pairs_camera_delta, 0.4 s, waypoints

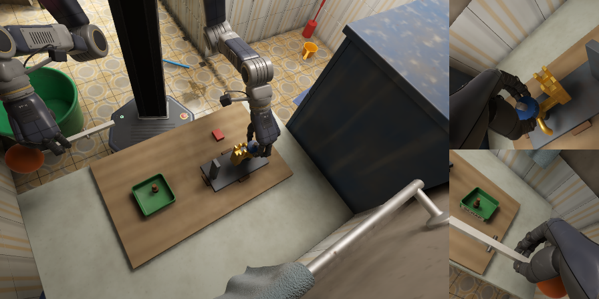R -396 -16 599, -15 45 88, 52 79 -32, 7, tips 16 33 124, 25 54 126, 7 56 125, -10 43 56, -22 42 51. L 92 -9 774, -15 45 88, -46 -82 35, 33, tips 14 -22 124, 24 -70 125, 5 -70 125, -10 -40 63, -21 -39 56. Base. Camera 783, 15 -45 -88

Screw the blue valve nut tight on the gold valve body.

R: position x=+0 y=+0 z=+0 grip=-7 thumb thumb_x=+3 thumb_y=+18 thumb_z=-6 index index_x=-3 index_y=-11 index_z=-4 middle middle_x=-1 middle_y=-7 middle_z=-4 ring ring_x=+0 ring_y=+0 ring_z=+0 little little_x=+1 little_y=-1 little_z=+1 | L: position x=+1 y=+1 z=+0 rotation rx=-2.0 ry=+6.7 rz=+13.4 grip=-16 thumb thumb_x=+6 thumb_y=-47 thumb_z=-22 index index_x=-3 index_y=+25 index_z=-9 middle middle_x=+0 middle_y=+21 middle_z=-9 ring ring_x=+0 ring_y=+0 ring_z=-5 little little_x=+0 little_y=-1 little_z=-3 | base forward=+0 left=+0 turn_left=+0.0
